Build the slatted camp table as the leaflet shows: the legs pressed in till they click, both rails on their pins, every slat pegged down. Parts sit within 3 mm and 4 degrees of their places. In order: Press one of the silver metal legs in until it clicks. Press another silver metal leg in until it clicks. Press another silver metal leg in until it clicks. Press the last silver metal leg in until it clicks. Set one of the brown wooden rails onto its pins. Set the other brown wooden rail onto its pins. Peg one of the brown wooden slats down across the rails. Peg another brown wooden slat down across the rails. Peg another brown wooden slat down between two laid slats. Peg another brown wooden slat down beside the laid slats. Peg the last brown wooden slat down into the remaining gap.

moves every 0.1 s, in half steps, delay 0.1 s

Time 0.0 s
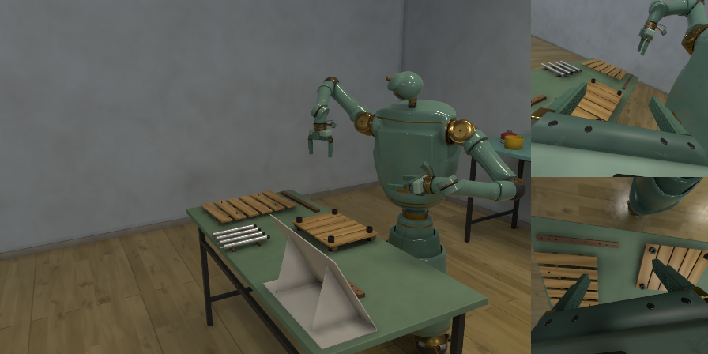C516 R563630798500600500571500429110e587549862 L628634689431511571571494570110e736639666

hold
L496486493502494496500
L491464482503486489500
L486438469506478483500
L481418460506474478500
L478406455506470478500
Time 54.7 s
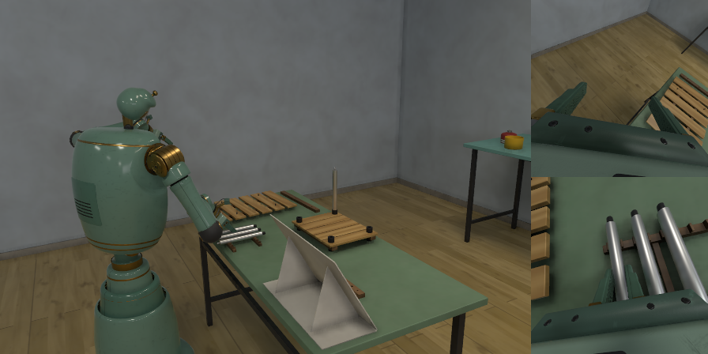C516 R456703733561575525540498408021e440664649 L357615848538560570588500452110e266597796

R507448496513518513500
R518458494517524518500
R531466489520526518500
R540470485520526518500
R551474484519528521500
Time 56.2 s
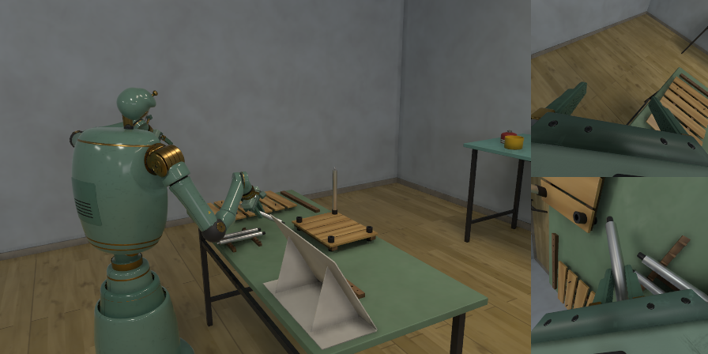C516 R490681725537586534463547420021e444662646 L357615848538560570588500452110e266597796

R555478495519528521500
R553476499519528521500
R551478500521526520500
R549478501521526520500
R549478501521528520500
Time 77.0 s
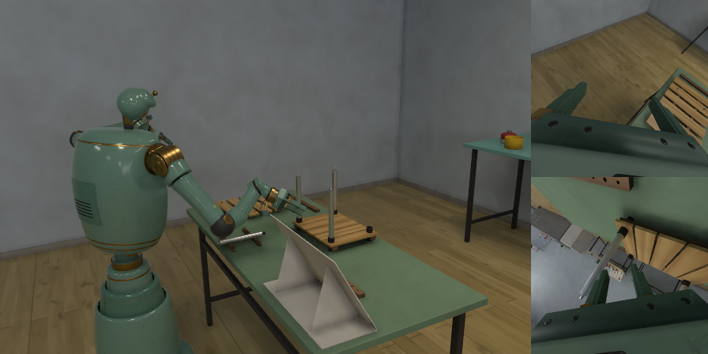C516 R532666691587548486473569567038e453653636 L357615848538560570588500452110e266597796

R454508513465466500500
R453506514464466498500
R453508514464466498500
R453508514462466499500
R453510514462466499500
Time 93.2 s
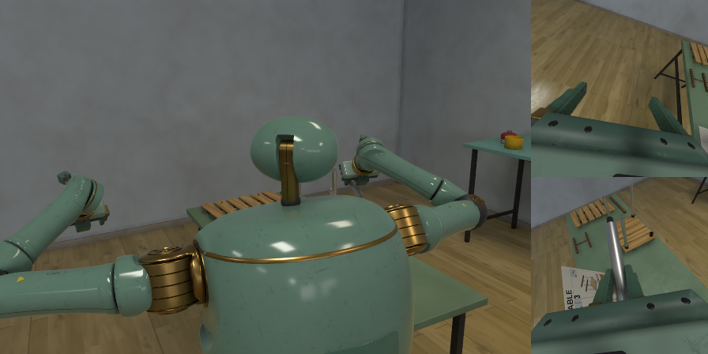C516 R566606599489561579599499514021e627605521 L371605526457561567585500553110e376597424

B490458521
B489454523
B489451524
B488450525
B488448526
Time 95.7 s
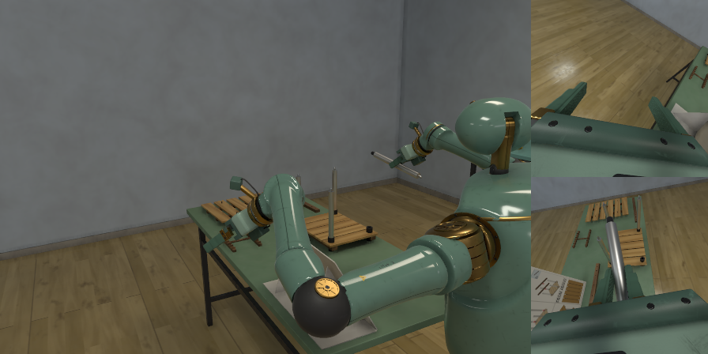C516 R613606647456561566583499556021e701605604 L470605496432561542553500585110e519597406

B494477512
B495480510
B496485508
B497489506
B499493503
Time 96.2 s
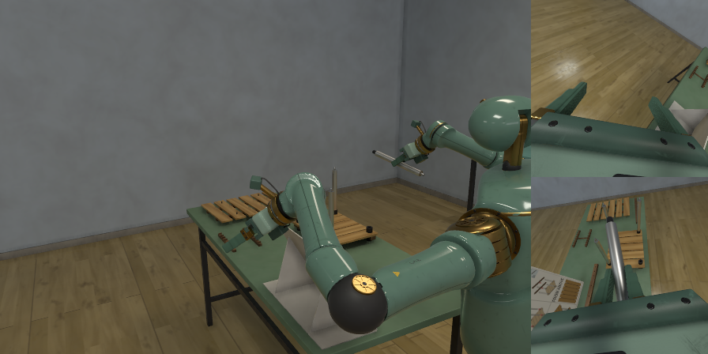C516 R616606652453561564581499559021e706605612 L480605495431561539549500587110e532597407

hold
hold
hold
hold
hold
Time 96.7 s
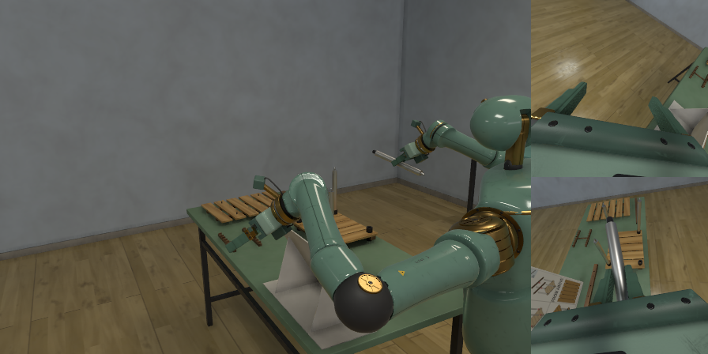C516 R616606653453561564580499560021e707605614 L481605495430561538548500587110e534597408

hold
hold
hold
R500506500 L500506500e498512504
R498522501e502514503 L498522501e494532506
R498540501e503526505 L498540501e492552507
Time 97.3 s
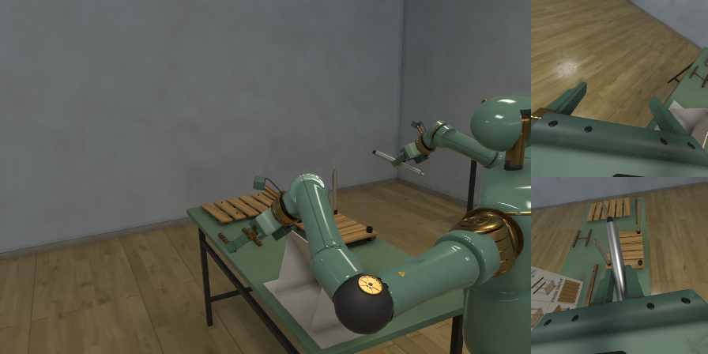C516 R616607653453561564580499560021e707605614 L481606495430561538548500587110e534598408

R498546501e503536505 L498548501e492562507
R502544499e503536505 L500544500500500500500e491558505
R503530498500500500500e505528504 L503530498e493544504
R505512497e504512502 Le497526502
L502500496
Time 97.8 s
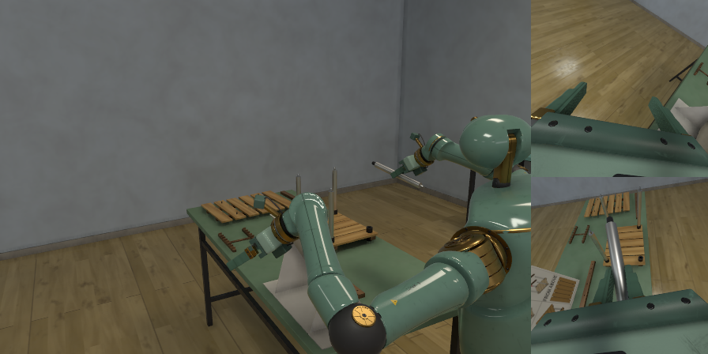C516 R616617653453561564580499560021e708613615 L481617496431561538549500587110e532611409

hold
L502500499
hold
hold
R499504505497506507500
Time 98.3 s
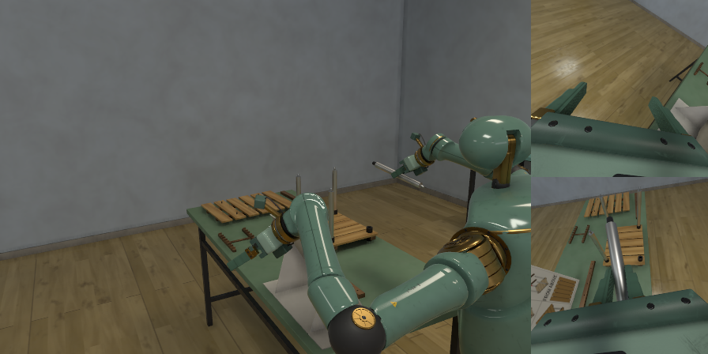C516 R616617653453561564580499560021e708613615 L481616495431561538548500587110e532612409

R496510516492514514500
R494516522487520522500
R493514523486524527500
R494512522485526530500
R494512522482526529500
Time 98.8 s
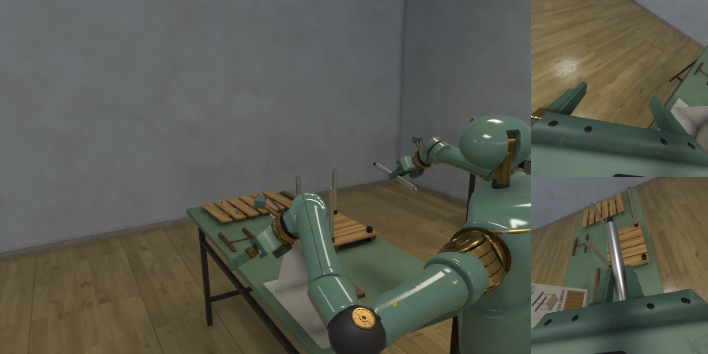C516 R615620657453559566587518546021e708615615 L481616495431561538548500587110e532612409

R494514522482526529500
R494514522484526528500
R494512522484526528500
R494512522484526528500
R493512520484526528500
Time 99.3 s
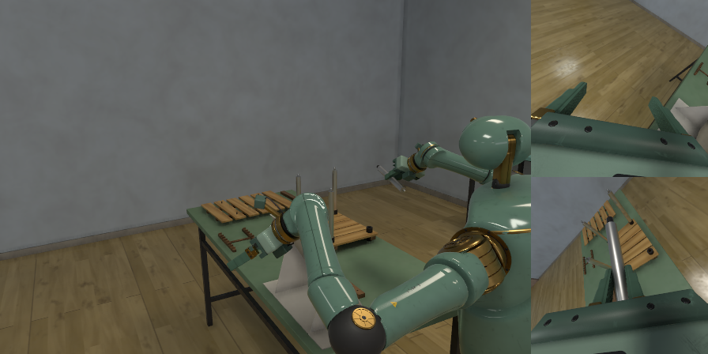C516 R613624663454557568586546520021e706618616 L481616495431561538548500587110e532612409

R494512522482526529500
R494514522482526529500
R495514524485526530500
R495512524485526530500
R494512522484526528500
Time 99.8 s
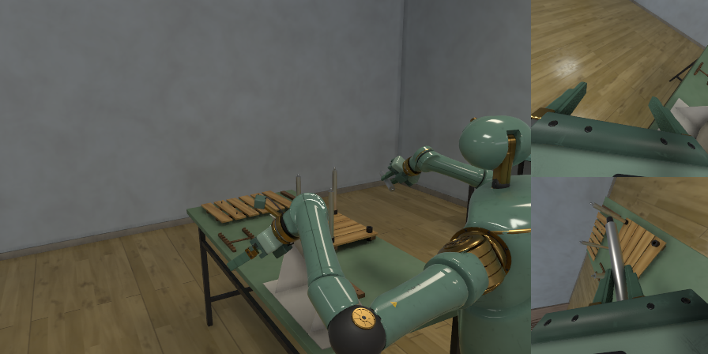C516 R612628669456555571572568492021e703622616 L481616495431561538548500587110e532612409

R494514522482526529500
R494516522482526529500
R495516524482528529500
R495514524484528528500
R495514524484526528500
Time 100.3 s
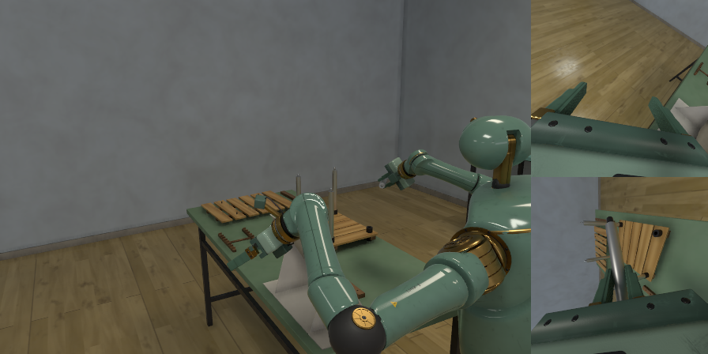C516 R610633676459556572547581465021e698627616 L481616495431561538548500587110e532612409

R495514524484526528500
R495514524484526528500
R494516525482526529500
R494516525482526529500
R495516524482526529500
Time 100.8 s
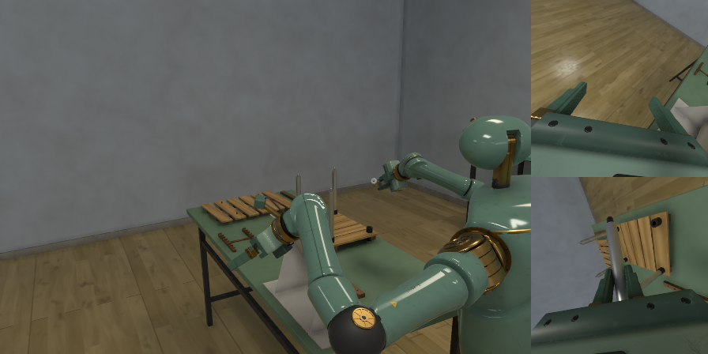C516 R609637682462557573515582445021e693632616 L481616495431561538548500587110e532612409

R495516524484526528500
R495516524484526528500
R495516524484526528500
R495516524484526528500
R495518524482526529500
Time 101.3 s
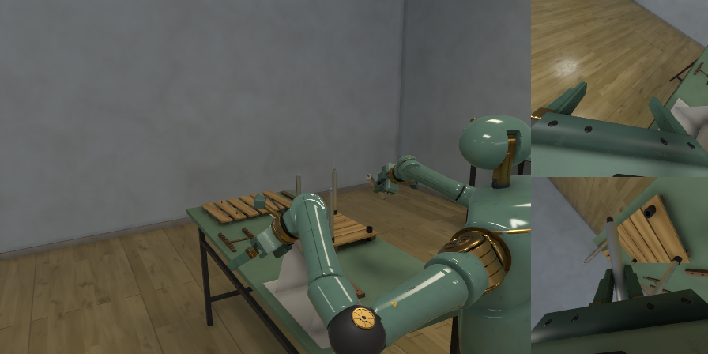C516 R607642688465558573480572433021e686636616 L481617495431561538548500587110e532612409

R496518525482526529500
R497518523482526529500
R497518523484526528500
R497520523484526528500
R495520524484526528500
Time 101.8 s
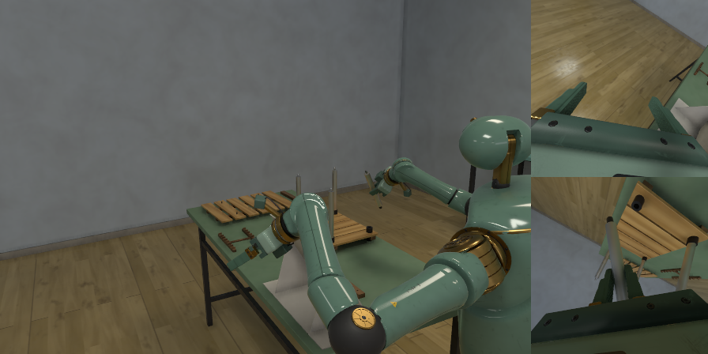C516 R606648695467561572448552432021e679640615 L481616495431561538548500587110e532612409

R495522524482526529500
R497520523482526529500
R497522523482528529500
R499524522484526528500
R498526520484526528500
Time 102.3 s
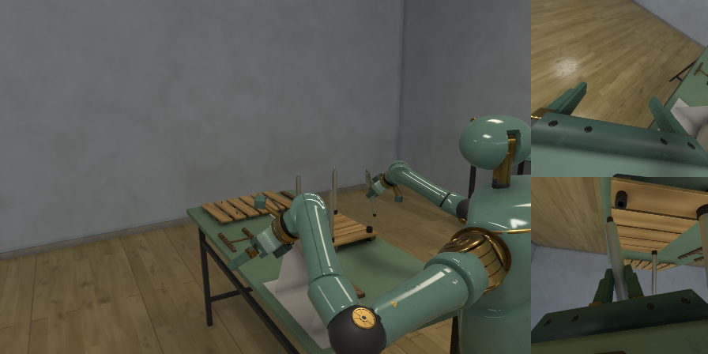C516 R605654701468564570422524442021e672642614 L481616495431561538548500587110e532612409

R499526517484526528500
R498522513487522524500
R500518507490516518500
R501512502493510511500
R500506500497506507500
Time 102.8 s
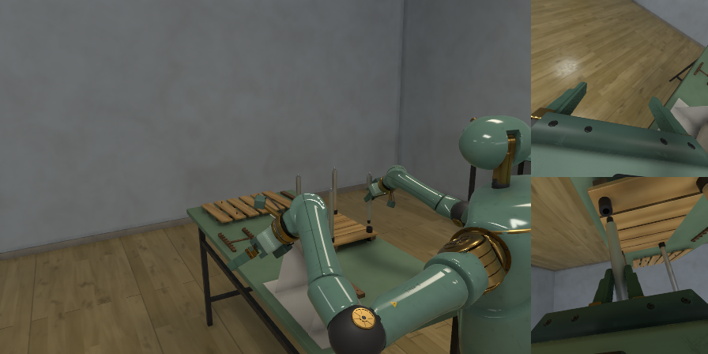C516 R605661704468566568410501457021e667643613 L481617495431561538548500587110e532612409

R500502500
hold
hold
hold
R508506505499500498500
R512514509498500497500
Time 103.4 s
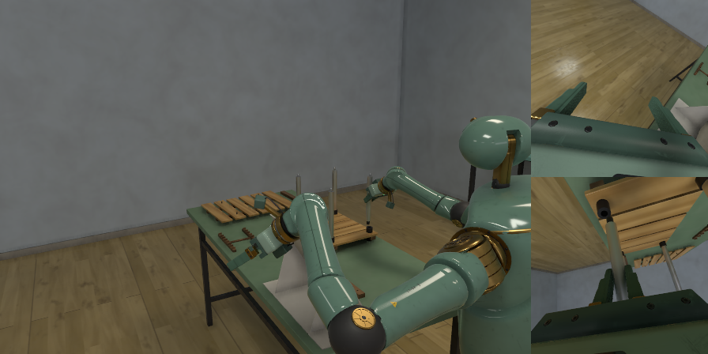C516 R605662705468566568409499459021e666643613 L481617495431561538548500587110e532612409

R510514506
R504508500
R502508499
R500512500
R500520500
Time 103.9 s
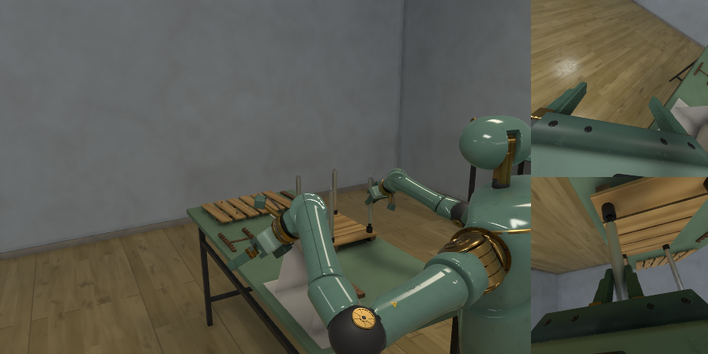C516 R606665706469567568409500459021e666643613 L481616495431561538548500587110e532612409

R502522499
R501520497
R501518497
R502514499
R502512499
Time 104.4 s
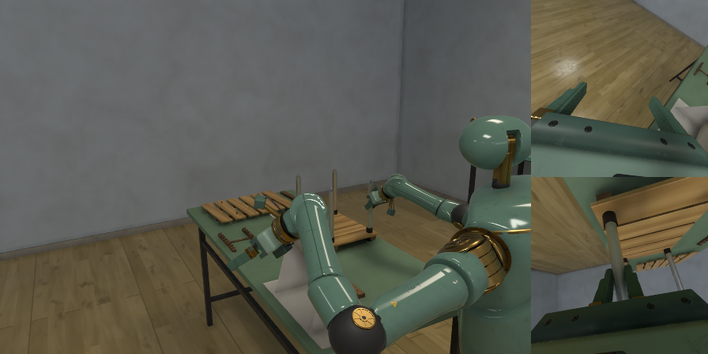C516 R606670706469566568409500459021e667645612 L481616495431561538548500587110e532612409

R502512499
hold
R502504499
R502498499
R502496499
hold
